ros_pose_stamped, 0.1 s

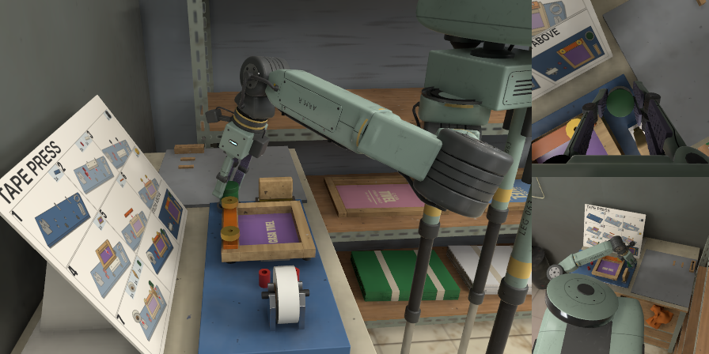R 675 -113 931, 26 -26 -93, -70 -72 0, 40. Base. Camera 864 661 1311, -31 -86 -42, -94 34 0
pose: {position: {x: 0.6746, y: -0.1134, z: 0.9306}, orientation: {x: 0.910, y: -0.369, z: 0.175, w: 0.073}}
gripper: {position: 0.0399}
base: {forward: 0.0000, left: 0.0000, turn_left: 0.000}

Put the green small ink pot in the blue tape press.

pose: {position: {x: 0.6746, y: -0.1134, z: 0.9220}, orientation: {x: 0.910, y: -0.369, z: 0.174, w: 0.073}}
gripper: {position: 0.0292}
base: {forward: -0.0001, left: 0.0000, turn_left: 0.000}
